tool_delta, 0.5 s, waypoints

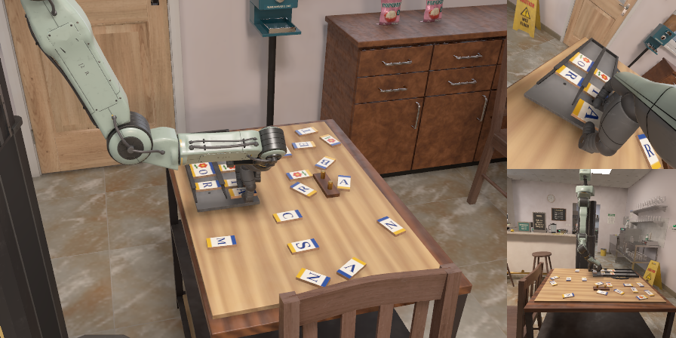R -18 900 1331, -9 100 -1, -24 -1 97, 19, tips 22 30 129, 23 81 130, 8 54 76, -14 51 68. Base. Camera 944, 1 52 85, 100 -1 0

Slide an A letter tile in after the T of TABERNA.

R498510521500499501485t501504499i501493497m500499501r500499501 B500500500
